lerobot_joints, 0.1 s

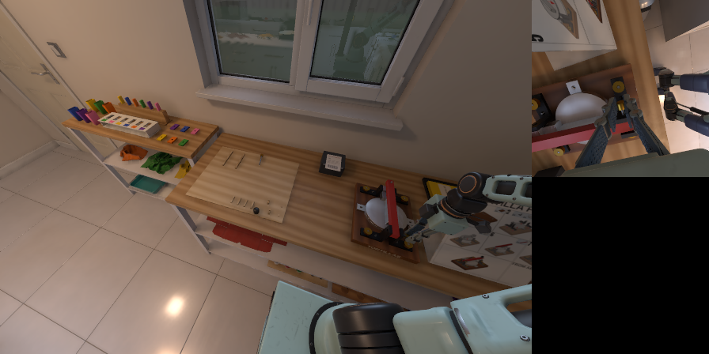R joints 67 42 45 111 -42 45 -88, 417 -245 112, 0 0 -100, -100 2 0, 16. Torso joints 395. Base. Camera -6 161 729, 62 22 -75, 33 -94 0
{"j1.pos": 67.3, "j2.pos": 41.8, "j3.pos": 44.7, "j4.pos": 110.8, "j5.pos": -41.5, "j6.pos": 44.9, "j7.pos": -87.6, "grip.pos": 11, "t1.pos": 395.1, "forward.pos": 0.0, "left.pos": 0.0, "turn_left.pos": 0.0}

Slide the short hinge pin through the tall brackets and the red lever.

{"j1.pos": 66.6, "j2.pos": 41.2, "j3.pos": 44.8, "j4.pos": 111.9, "j5.pos": -41.4, "j6.pos": 44.4, "j7.pos": -86.5, "grip.pos": 0, "t1.pos": 395.1, "forward.pos": 0.0, "left.pos": 0.2, "turn_left.pos": 0.0}
